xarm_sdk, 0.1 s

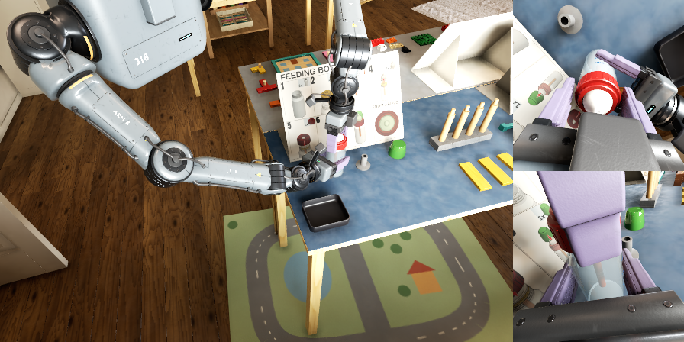R 427 289 828, 8 96 -26, 100 -8 0, 59. L 426 284 895, -1 -1 -100, 15 -99 0, 67. Base. Camera 815 -419 1592, -52 47 -72, 74 67 -9
right.set_servo_cartesian([426.8, 289.4, 827.8, -179.7, -75.1, 85.1])
right.set_gripper_position(537)
left.set_servo_cartesian([426.2, 284.3, 894.7, 179.8, 0.5, 8.8])
left.set_gripper_position(606)
base.move(0.0, 0.0, 0.0)

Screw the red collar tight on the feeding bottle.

right.set_servo_cartesian([426.9, 289.2, 827.9, -179.6, -75.1, 85.0])
right.set_gripper_position(457)
left.set_servo_cartesian([426.2, 284.3, 894.7, 179.8, 0.5, 10.8])
left.set_gripper_position(426)
base.move(0.0, 0.1, 0.0)
